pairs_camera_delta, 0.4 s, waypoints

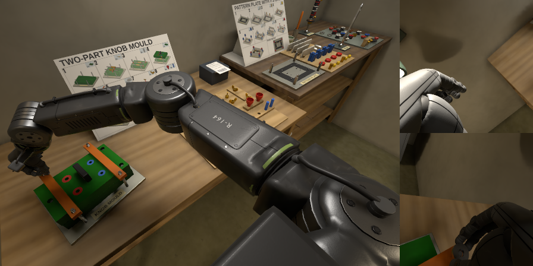R -436 104 509, 1 71 71, -99 -9 10, 17, tips 13 22 104, 20 51 106, 6 52 105, -8 35 48, -18 34 43. L -531 104 163, 0 70 72, 62 56 -55, 81, tips 13 10 103, 18 -89 104, 3 -90 105, -11 -90 102, -24 -88 86. Base. Head -38 46. Camera 535, 0 -70 -72

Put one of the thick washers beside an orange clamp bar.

R: position x=+1 y=+2 z=+3 grip=-15 thumb thumb_x=+1 thumb_y=+9 thumb_z=-2 index index_x=-1 index_y=-4 index_z=-2 middle middle_x=+0 middle_y=-5 middle_z=-2 ring ring_x=+0 ring_y=+0 ring_z=+0 little little_x=+0 little_y=+0 little_z=+0 | L: position x=+0 y=+0 z=+0 | base forward=+0 left=+0 turn_left=+0.0
